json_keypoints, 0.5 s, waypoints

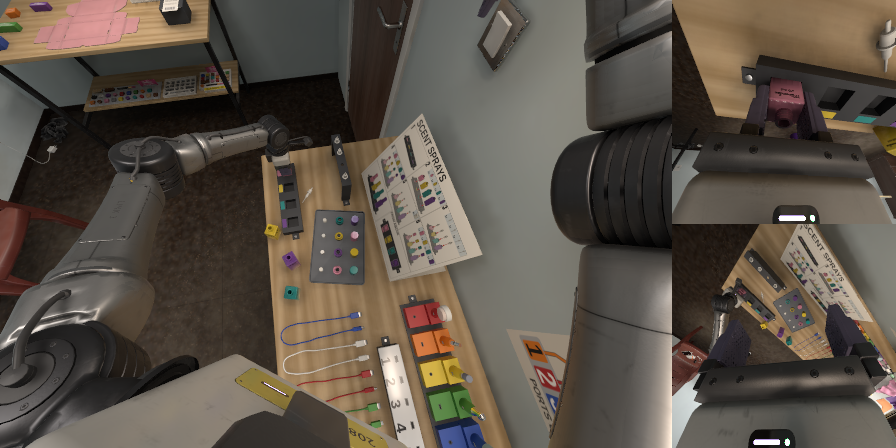R 641 44 591, 22 10 -97, 0 -100 -10, 94. L 588 393 55, 0 0 -100, -83 -56 0, 36. Base. Head 24 69. Camera 211 22 751, 33 15 -93, 40 -91 0
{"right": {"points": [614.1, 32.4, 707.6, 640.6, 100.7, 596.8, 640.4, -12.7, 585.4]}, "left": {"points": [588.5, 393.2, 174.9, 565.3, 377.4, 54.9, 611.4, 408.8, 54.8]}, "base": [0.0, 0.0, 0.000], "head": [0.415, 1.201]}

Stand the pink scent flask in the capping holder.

{"right": {"points": [614.0, 32.4, 707.5, 640.5, 100.8, 596.8, 640.3, -12.6, 585.4]}, "left": {"points": [588.7, 393.4, 163.5, 569.5, 380.5, 43.5, 607.4, 406.3, 43.4]}, "base": [-0.2, -0.1, 0.000]}
